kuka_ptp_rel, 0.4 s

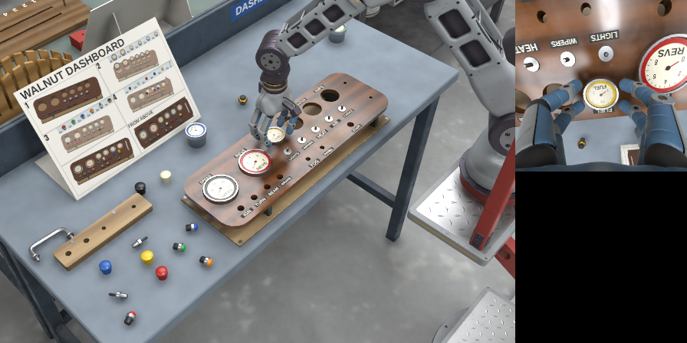R joints -28 34 104 1 43 -56, 749 262 87, -1 0 -100, 11 99 0, 52, tips 19 -34 146, 18 34 147, -18 35 147, -18 -35 146. Torso joints 441. Base. Camera 1 1103 1184, 46 -48 -74, -72 -69 0

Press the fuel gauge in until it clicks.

PTP_REL {A1 -0.40, A2 -0.86, A3 0.08, A4 -0.98, A5 0.07, A6 1.15}
GRIP(27.3)
SET_thumb({thumb_x -0.7, thumb_y 14.6, thumb_z 0.1})
SET_index({index_x 0.0, index_y -15.3, index_z 0.1})
SET_middle({middle_x 0.0, middle_y -15.6, middle_z 0.0})
SET_ring({ring_x 0.0, ring_y 16.0, ring_z 0.1})
